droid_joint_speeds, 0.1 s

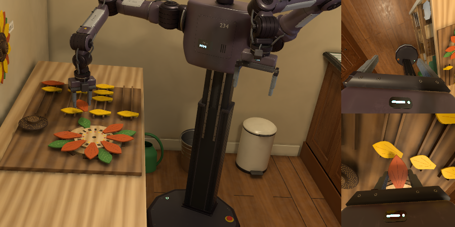R joints 84 95 -107 102 -68 -5 47, 329 -505 102, 0 -1 -100, -76 65 0, 54. L joints -26 144 43 106 -77 45 143, 454 235 422, 0 0 -100, 0 -100 0, 110. Torso joints 859. Base. Camera 1788 412 980, -84 -29 -46, -37 92 10

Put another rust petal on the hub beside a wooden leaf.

[-0.07, -0.39, 0.07, 0.30, -0.03, -0.13, 1.67, 0.60, 0.01, 0.00, 0.00, 0.01, 0.00, 0.00, 0.01, 0.00, 0.000, 0.000, 0.000, 0.00]
